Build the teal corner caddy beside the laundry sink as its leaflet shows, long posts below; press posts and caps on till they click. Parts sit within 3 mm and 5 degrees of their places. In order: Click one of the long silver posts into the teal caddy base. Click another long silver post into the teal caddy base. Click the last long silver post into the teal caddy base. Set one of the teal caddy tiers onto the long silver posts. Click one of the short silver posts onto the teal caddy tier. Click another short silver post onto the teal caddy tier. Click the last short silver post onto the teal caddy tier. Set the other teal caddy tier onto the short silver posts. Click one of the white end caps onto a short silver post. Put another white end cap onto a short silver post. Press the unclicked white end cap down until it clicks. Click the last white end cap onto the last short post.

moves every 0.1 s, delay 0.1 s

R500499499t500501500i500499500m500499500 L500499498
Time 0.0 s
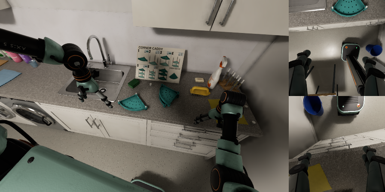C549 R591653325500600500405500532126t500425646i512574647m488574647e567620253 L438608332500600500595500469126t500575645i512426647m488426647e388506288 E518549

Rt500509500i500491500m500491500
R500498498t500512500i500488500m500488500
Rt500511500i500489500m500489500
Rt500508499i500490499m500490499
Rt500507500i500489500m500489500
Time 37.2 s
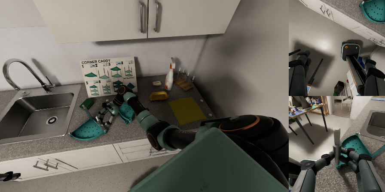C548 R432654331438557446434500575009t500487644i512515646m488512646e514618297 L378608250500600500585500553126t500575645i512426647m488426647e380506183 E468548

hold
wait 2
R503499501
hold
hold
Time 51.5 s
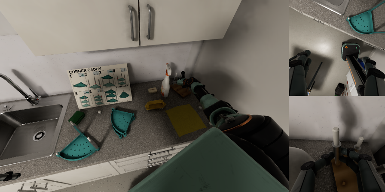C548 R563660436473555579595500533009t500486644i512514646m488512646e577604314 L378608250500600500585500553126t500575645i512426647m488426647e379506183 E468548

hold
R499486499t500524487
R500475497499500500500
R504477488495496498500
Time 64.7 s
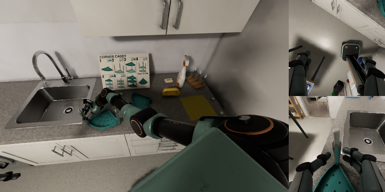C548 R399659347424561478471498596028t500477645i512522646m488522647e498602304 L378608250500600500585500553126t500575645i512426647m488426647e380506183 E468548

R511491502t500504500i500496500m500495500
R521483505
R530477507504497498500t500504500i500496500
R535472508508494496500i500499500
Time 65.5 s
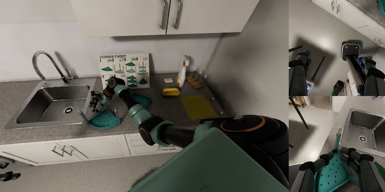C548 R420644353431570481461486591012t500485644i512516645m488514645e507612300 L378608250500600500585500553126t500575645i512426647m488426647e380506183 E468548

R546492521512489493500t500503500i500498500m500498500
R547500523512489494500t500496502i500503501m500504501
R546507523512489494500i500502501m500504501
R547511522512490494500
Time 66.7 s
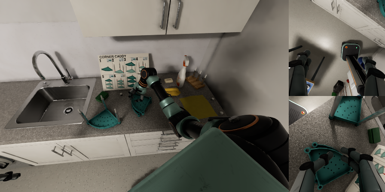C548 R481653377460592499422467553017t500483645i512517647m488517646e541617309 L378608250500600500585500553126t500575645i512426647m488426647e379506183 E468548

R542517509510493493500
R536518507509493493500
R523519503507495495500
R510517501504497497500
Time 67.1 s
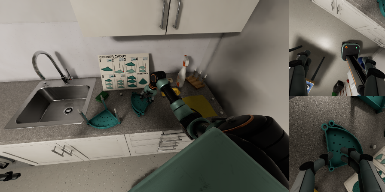C548 R501662382471595509413470538017t500483645i512517647m488517646e554619306 L378608250500600500585500553126t500575645i512426647m488426647e379506183 E468548

R503510499502499499500
hold
hold
hold
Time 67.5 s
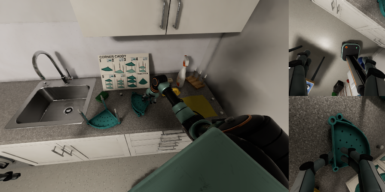C548 R502666382472595511412470536017t500483645i512517647m488517646e555619305 L378608250500600500585500553126t500575645i512426647m488426647e380506183 E468548

hold
hold
R500500500
R499500500
hold
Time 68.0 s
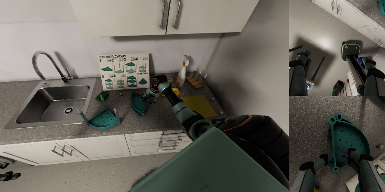C548 R502666382472595511412470536017t500483645i512517647m488517646e554619305 L378608250500600500585500553126t500575645i512426647m488426647e379506183 E468548

hold
hold
R501504499
R501509499
R501513499
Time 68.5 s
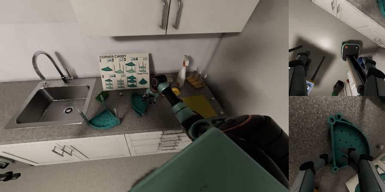C548 R502667382472595511412470536017t500483645i512517647m488517646e554619305 L378608250500600500585500553126t500575645i512426647m488426647e379506183 E468548

R501514499
R501512499
R501509499
R501504499501500500500
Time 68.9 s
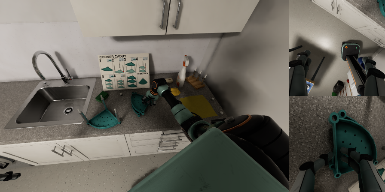C548 R502674382472595511412470536017t500483645i512517647m488517646e553620304 L378608250500600500585500553126t500575645i512426647m488426647e379506183 E468548

hold
hold
R500501499t500504500i500496500m500496500
R500502500t500505500i500495500
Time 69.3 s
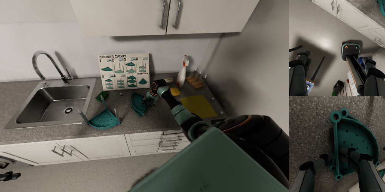C548 R502674382472595512412470536017t500483645i512517647m488517646e553621304 L378608250500600500585500553126t500575645i512426647m488426647e379506183 E468548

R501501500t500505500i500495500m500495500
Rt500505500i500495500m500495500
R501499499t500505500i500495500m500495500
Rt500505500i500495500m500495500
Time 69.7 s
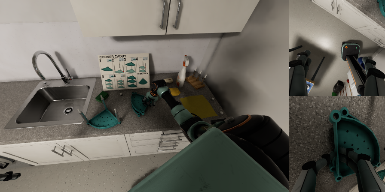C548 R502675382472595512412470536006t500488645i512511647m488512647e553621304 L378608250500600500585500553126t500575645i512426647m488426647e379506183 E468548

Rt500505500i500495500m500495500
Rt500501500i500499500m500495500
Rt500506497i500495498m500496498
Rt500516491i500487494m500488494
Rt500526484i500480489m500481489
Rt500527483i500479488m500480489
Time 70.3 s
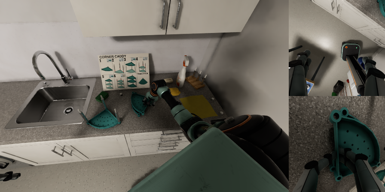C548 R502675382472595511412470536000t500493645i512507646m488507646e552621304 L378608250500600500585500553126t500575645i512426647m488426647e379506183 E468548

Ri500479489m500480489
hold
R501497499
R501487499
R501476499
R500473499
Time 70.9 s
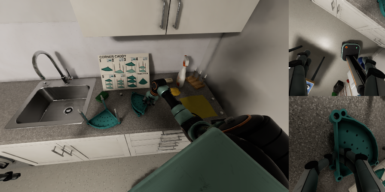C548 R502672382472595512411470536000t500493644i512507646m488507646e553620304 L378608250500600500585500553126t500575645i512426647m488426647e379506183 E468548

R501476499
R501485500
hold
hold
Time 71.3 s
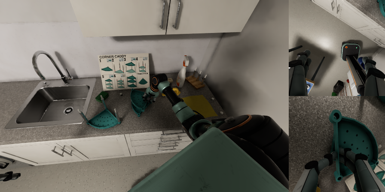C548 R502664382472595512412470536000t500493644i512507646m488507646e554619305 L378608250500600500585500553126t500575645i512426647m488426647e379506183 E468548

hold
R492493497500496501500
R484486495500491501500
R475479495500487501500
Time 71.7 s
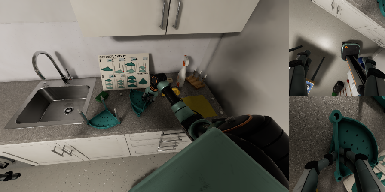C548 R499662382471595510410469532000t500493644i512507646m488507646e553619306 L378608250500600500585500553126t500575645i512426647m488426647e379506183 E468548

R470473495500484502500
R466468495500483502500
R465466496500482502500
R465465497500482502500t500525485
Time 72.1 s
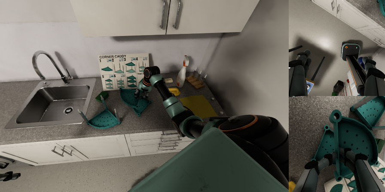C548 R484648380467594501406467506000t500493644i512507646m488507646e539615311 L378608250500600500585500553126t500575645i512426647m488426647e380506183 E468548

R467465498499482502500
R466464499500482502500
R467468498500482502500
R466473495500482502500
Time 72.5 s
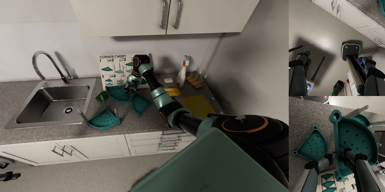C548 R469634379466594492408465480000t500493644i512507646m488507646e524606318 L378608250500600500585500553126t500575645i512426647m488426647e380506183 E468548

R464476491501482502500
R464484485501482501500
R462490479501482500500
R461496475501482500500
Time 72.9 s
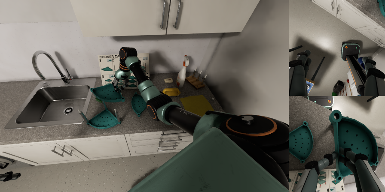C548 R454627374468593484416464458000t500493644i512507646m488507646e514599319 L378608250500600500585500553126t500575645i512426647m488426647e380506183 E468548

R463501474501482500500
R470507476501483500500
R479512482500485500500
R488516489500490500500
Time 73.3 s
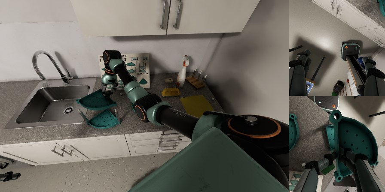C548 R439630364474594478430466438000t500493644i512507646m488507646e502594315 L378608250500600500585500553126t500575645i512426647m488426647e380506183 E468548

R497516496500495501500
R502510498500498501500
hold
hold
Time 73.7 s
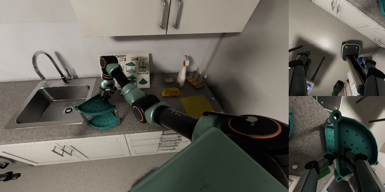C548 R437635362476594476435466432000t500493644i512507646m488507646e499594314 L378608250500600500585500553126t500575645i512426647m488426647e380506183 E468548

hold
hold
hold
hold
R503499500
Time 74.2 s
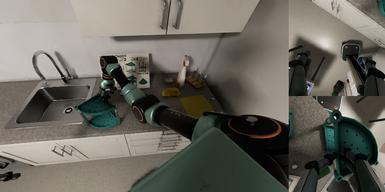C548 R437635362476594476435466432000t500493644i512507646m488507646e499594314 L378608250500600500585500553126t500575645i512426647m488426647e380506183 E468548

Rt500524486i500479489m500479489
hold
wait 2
R503499500499500500500
R503501501
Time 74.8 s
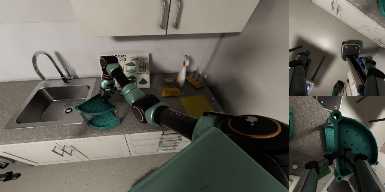C548 R437635362476594476435466432000t500493644i512507646m488507646e499594314 L378608250500600500585500553126t500575645i512426647m488426647e380506183 E468548

R503502500
R502503499
R502504499501500500500
R502504499
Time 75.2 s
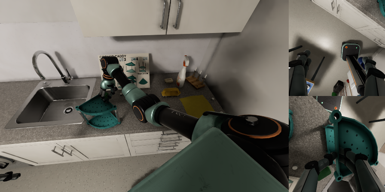C548 R438637362476594475435465433000t500493644i512507646m488507646e500594314 L378608250500600500585500553126t500575645i512426647m488426647e380506183 E468548

R501504499501500499500
R501504499
R502503499
R503503500
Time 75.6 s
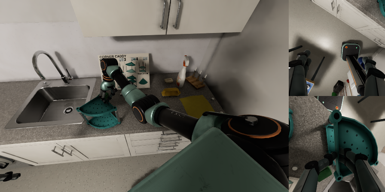C548 R437639363477594476434467432000t500493644i512507646m488507646e499594313 L378608250500600500585500553126t500575645i512426647m488426647e380506183 E468548

R502504500
R502504499
R502504499
R502503499
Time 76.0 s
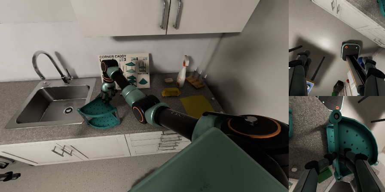C548 R438641363477594476434467432000t500493644i512507646m488507646e500594313 L378608250500600500585500553126t500575645i512426647m488426647e380506183 E468548

R502503499
R502504499
R502504499
R502503499
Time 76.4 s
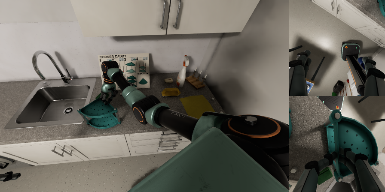C548 R438644363477594476434467432000t500493644i512507646m488507646e500595313 L378608250500600500585500553126t500575645i512426647m488426647e380506183 E468548

hold
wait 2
Rt500513494i500489495m500489495
R502498500t500499500i500499500m500499500
Rt500498500i500501500m500501500
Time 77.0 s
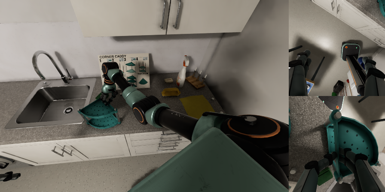C548 R438645363477594476434467432000t500493645i512507646m488507646e500595313 L378608250500600500585500553126t500575645i512426647m488426647e380506183 E468548

Rt500497500i500503500m500503500
R502498499t500497499i500504499m500504499
Rt500493500i500508500m500508500
Rt500493500
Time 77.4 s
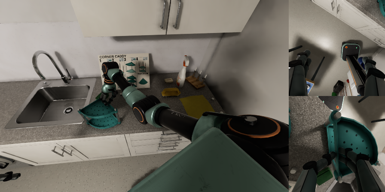C548 R438644363477594476434467432007t500488645i512512646m488512646e500595313 L378608250500600500585500553126t500575645i512426647m488426647e380506183 E468548

hold
Ri500502500m500502500
Rt500499501
R501497499t500495501i500504500m500504500
R502486499t500494500i500506500m500506500
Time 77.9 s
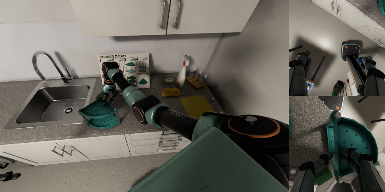C548 R438644363477594476434467432017t500482645i512517647m488517647e500595313 L378608250500600500585500553126t500575645i512426647m488426647e380506183 E468548

R502476499500501501500
R504480500499506504500t500497500
R508489501498511507500
R512493502497515509500
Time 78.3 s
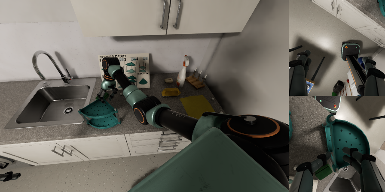C548 R438637363472593477431464437028t500477645i512522647m488522647e501596313 L378608250500600500585500553126t500575645i512426647m488426647e380506183 E468548

R515495503497516510500
R517497503498516510500
R518498504499516509500
R519499505499516508500
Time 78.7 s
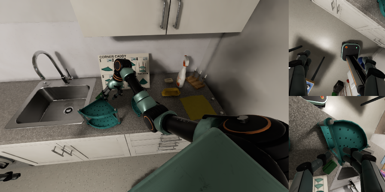C548 R444635364454587483425452455029t500476646i512523647m488523647e510606310 L378608250500600500585500553126t500575645i512426647m488426647e380506183 E468548

R520499505498517508500
R520500505498517509500
R521500506499516508500
R522501507499517508500
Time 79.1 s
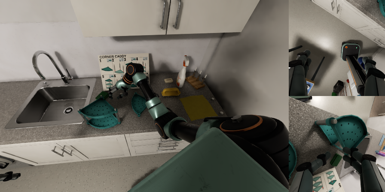C548 R453635368440580497422441479029t500476646i512523647m488523647e526617306 L378608250500600500585500553126t500575645i512426647m488426647e380506183 E468548

R522501507499517508500
R522501507499516508500
R522501507500516508500
R523502508500517508500
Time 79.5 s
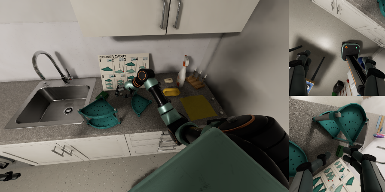C548 R460635371433573511426433497029t500476646i512523647m488523647e537621303 L378608250500600500585500553126t500575645i512426647m488426647e379506183 E468548

R523502509499517508500
R523502509499517508500
R523502510500517508500
R523502510500517508500
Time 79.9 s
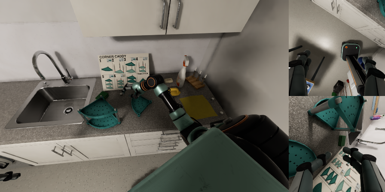C548 R470636376429565528437424516029t500476646i512523647m488523647e552624298 L378608250500600500585500553126t500575645i512426647m488426647e379506183 E468548

R522502510499516508500
R522502511499516508500
R522503512500517508500
R523503513500517509500
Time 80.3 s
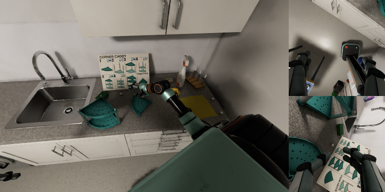C548 R480637381431557545452418531029t500476646i512523647m488523647e564624293 L378608250500600500585500553126t500575645i512426647m488426647e379506183 E468548

R523502513500517509500
R523502514500517508500
R522502514500517508500
R522502515499516509500
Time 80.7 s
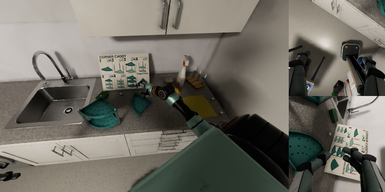C548 R490639389439548563475413542029t500476646i512523647m488523647e573622289 L378608250500600500585500553126t500575645i512426647m488426647e379506183 E468548

R523502516499516509500
R523501516500517509500
R522502516500517509500
R523502517500517509500
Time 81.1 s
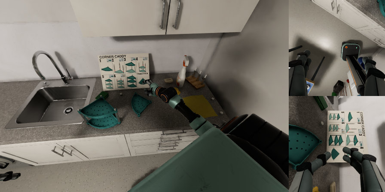C548 R499639396449542575495411546029t500476646i512523647m488523647e576622288 L378608250500600500585500553126t500575645i512426647m488426647e379506183 E468548

R523501517500516509500
R524501517500516510500
R526500518500517510500
R526500518500516510500
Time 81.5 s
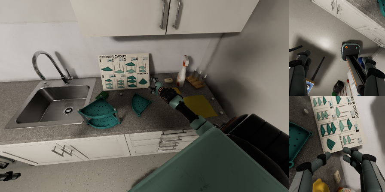C548 R510640404463536586519413545029t500476646i512523647m488523647e576621288 L378608250500600500585500553126t500575645i512426647m488426647e379506183 E468548

R526499517500516510500
R528499517500516511500
R530498518500516511500
R530498517500515511500
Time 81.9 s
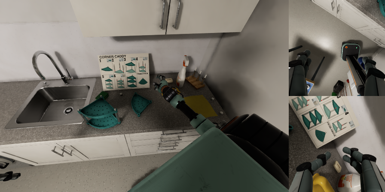C548 R522640412479531593543418538029t500476646i512523647m488523647e576621290 L378608250500600500585500553126t500575645i512426647m488426647e379506183 E468548

R531498517500515512500
R534497517501516512500
R535495515501515511500
R536495514501514512500
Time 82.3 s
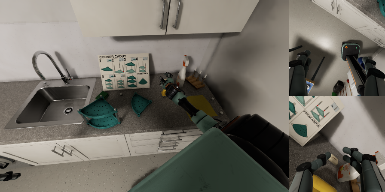C548 R539639421497528596566428523029t500476646i512523647m488523647e578618295 L378608250500600500585500553126t500575645i512426647m488426647e379506183 E468548

R539494513502514513500
R543493511502514513500
R542492509502513512500
R527494505501508508500
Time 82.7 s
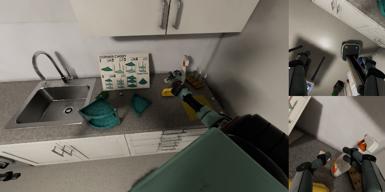C548 R555637426510527596580440509029t500476646i512523647m488523647e581614298 L378608250500600500585500553126t500575645i512426647m488426647e379506183 E468548

hold
R501499499
hold
hold
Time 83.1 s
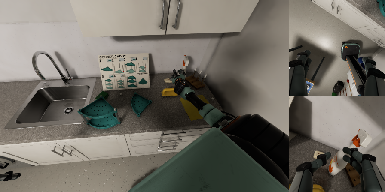C548 R559636427513527595583444505029t500476646i512523647m488523647e584612299 L378608250500600500585500553126t500575645i512426647m488426647e379506183 E468548

hold
R499499499
R499499498
hold
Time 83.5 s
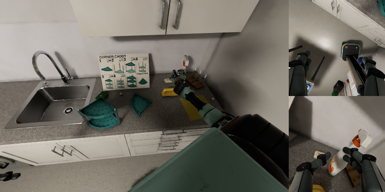C548 R558636427513527595583444505029t500476646i512523647m488523647e583612299 L378608250500600500585500553126t500575645i512426647m488426647e379506183 E468548

hold
hold
R521495502501506506500
R543490505502511511500
R553488505503512513500
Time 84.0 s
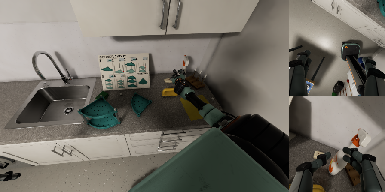C548 R565635428517527595586449499029t500476646i512523647m488523647e588608300 L378608250500600500585500553126t500575645i512426647m488426647e380506183 E468548

R553488503503512513500
R553487502503513514500
R550487500503512513500
R549486499502512513500
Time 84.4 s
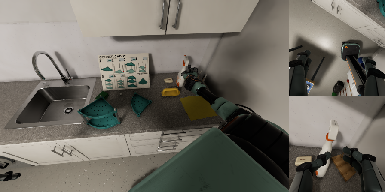C548 R585631430527527592592466483029t500476646i512523647m488523647e595600301 L378608250500600500585500553126t500575645i512426647m488426647e379506183 E468548

R549486499502513513500
R546487499501514513500
R542488498500514513500
R534489499500513511500
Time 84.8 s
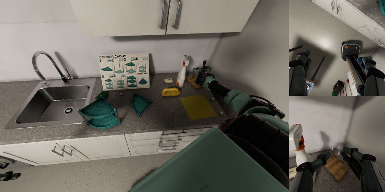C548 R607625430539531587592485465029t500476646i512523647m488523647e602589304 L378608250500600500585500553126t500575645i512426647m488426647e379506183 E468548

R526492499499512510500
R516494499498510508500
R509496500498508505500
R504498499499504503500
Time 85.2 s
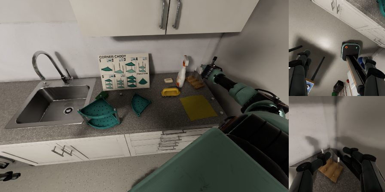C548 R619622430548539579586498449029t500476646i512523647m488523647e603584306 L378608250500600500585500553126t500575645i512426647m488426647e379506183 E468548

hold
hold
hold
hold
